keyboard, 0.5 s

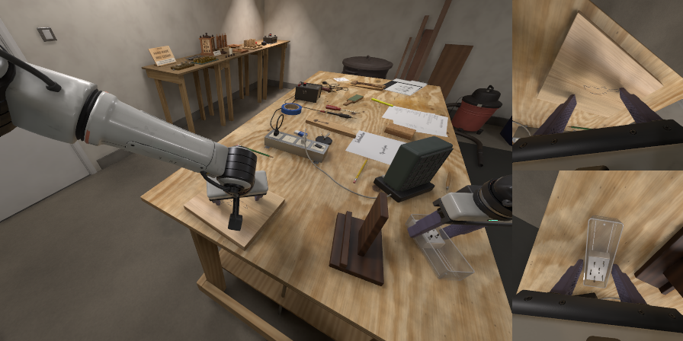R 428 438 298, 2 95 30, -100 0 6, 67. L -53 434 409, -8 84 53, -99 0 -15, 100. Base. Head 0 39. Camera 470, 0 63 78, 100 0 0

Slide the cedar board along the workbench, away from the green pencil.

L> a34 s55 q6
